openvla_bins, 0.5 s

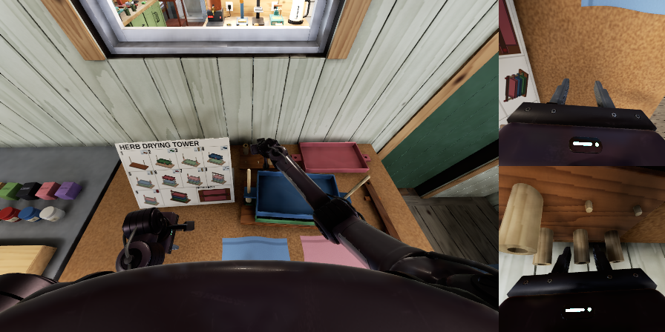R 45 -99 886, -16 -13 98, -97 19 -14, 42. L -251 248 574, 0 53 85, 0 85 -53, 48. Base. Head 0 54. Camera 716, 0 -58 -82

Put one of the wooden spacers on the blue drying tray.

128 128 128 128 128 128 66 128 128 128 128 128 128 112 128 128 128 128 128
